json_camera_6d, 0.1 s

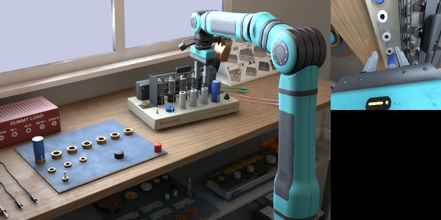R 144 -128 1785, -1 92 40, -50 -35 79, 48. Camera 762, 1 -92 -40
{"arm": {"position": [0.144, -0.128, 1.785], "rotation": [-0.867, 0.195, -0.459, -0.498, -0.350, 0.793], "gripper": 0.048}}

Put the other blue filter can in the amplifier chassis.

{"arm": {"position": [0.086, -0.108, 1.749], "rotation": [-0.859, 0.196, -0.474, -0.513, -0.346, 0.786], "gripper": 0.048}}
